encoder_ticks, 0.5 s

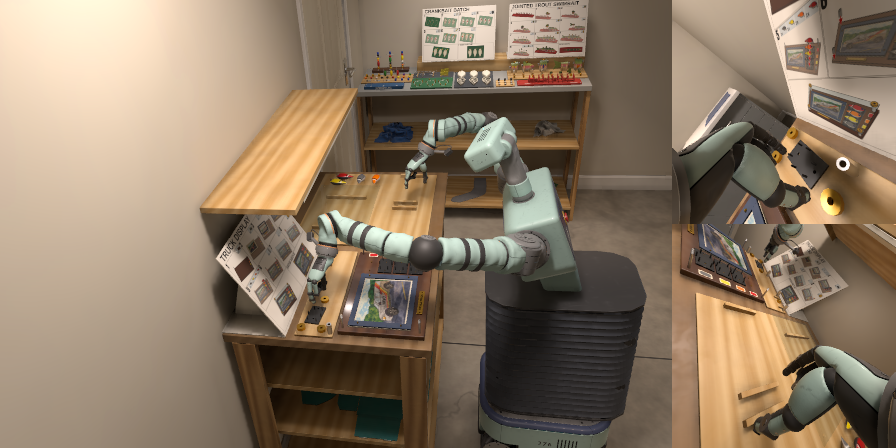R joints 104 100 -53 128 126 -79 46, 482 -220 110, 1 0 -100, 82 58 0, 42, tips 13 2 105, 12 76 106, 5 37 62. L joints 123 62 -96 62 116 -120 139, 698 378 68, 0 0 -100, -23 -97 0, 33, tips 13 -8 104, 13 -70 105, 5 -37 62. Torso joints 87. Base. Camera 272 1581 1085, 24 -82 -53, -97 -22 -10
3232,3186,1443,3500,3485,1150,2574,42,13,2,105,12,76,106,5,37,62,3452,2758,957,2756,3364,681,3631,33,13,-8,104,13,-70,105,5,-37,62,87,0,0,2048

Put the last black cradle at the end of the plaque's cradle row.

3232,3184,1443,3499,3484,1149,2576,42,13,2,105,13,76,106,5,37,62,3451,2757,957,2754,3363,682,3629,33,13,-8,104,13,-70,105,5,-37,62,87,46,-61,2053
